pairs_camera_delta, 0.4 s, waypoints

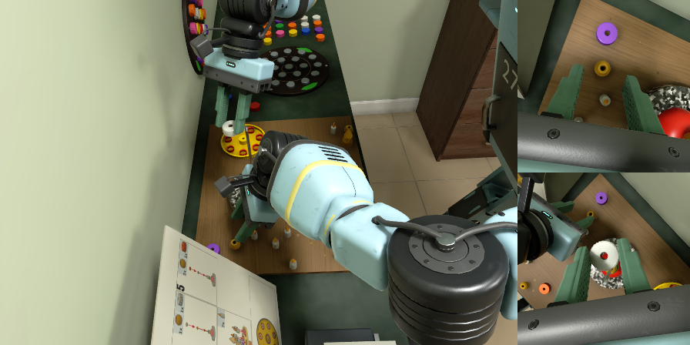R -52 -89 661, -17 88 44, -85 -36 39, 29. L -38 105 727, -39 65 66, -18 -75 64, 42. Base. Camera 1535, -8 -64 -77

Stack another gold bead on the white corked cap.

R: position x=+3 y=-3 z=+1 rotation rx=+0.1 ry=+0.1 rz=-0.1 grip=-29 | L: position x=-11 y=+14 z=+16 rotation rx=-0.3 ry=-1.9 rz=-2.3 | base forward=+0 left=+0 turn_left=+0.0
